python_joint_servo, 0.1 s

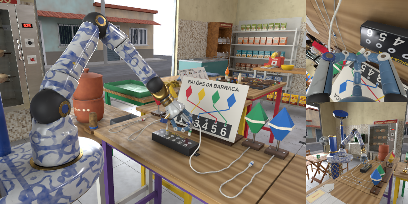R joints -24 38 -35 113 -48 15 -19, 570 -168 906, 35 -54 -77, 52 79 -32, 2, tips 0 -10 133, 6 3 130, -8 6 133. Torso joints 522. Base. Camera -176 -659 1278, 69 67 -27, 70 -72 1
arm.servo_j([-0.420, 0.662, -0.619, 1.979, -0.841, 0.267, -0.333])
arm.gripper.move(0.002)
arm.move_thumb(0.000, -0.010, 0.133)
arm.move_index(0.006, 0.003, 0.130)
arm.move_middle(-0.008, 0.006, 0.133)
torso.move(0.522)
base.move(0.000, 0.000, 0.000)

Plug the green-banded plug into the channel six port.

arm.servo_j([-0.431, 0.689, -0.634, 1.979, -0.845, 0.245, -0.310])
arm.gripper.move(0.000)
arm.move_thumb(0.000, -0.007, 0.131)
arm.move_index(0.004, 0.003, 0.129)
arm.move_middle(-0.004, 0.003, 0.130)
